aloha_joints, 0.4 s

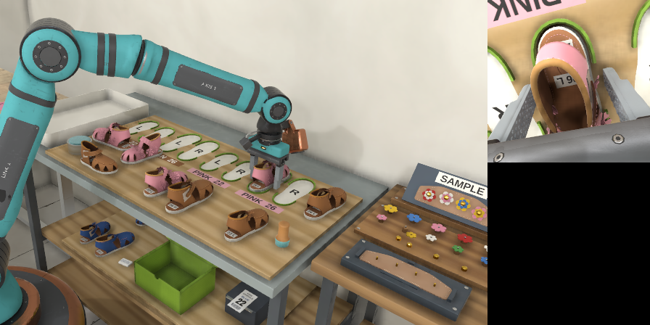R joints 28 19 92 0 69 -34, 738 -359 30, 0 0 -100, -11 99 0, 73. Base. Camera -169 -1122 675, 65 61 -45, 71 -71 7
[0.488, 0.329, 1.600, 0.000, 1.211, -0.600, 0.66, 0.000, 0.000, 0.000]

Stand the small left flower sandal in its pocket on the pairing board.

[0.489, 0.322, 1.579, 0.001, 1.240, -0.601, 0.66, 0.000, 0.000, 0.000]
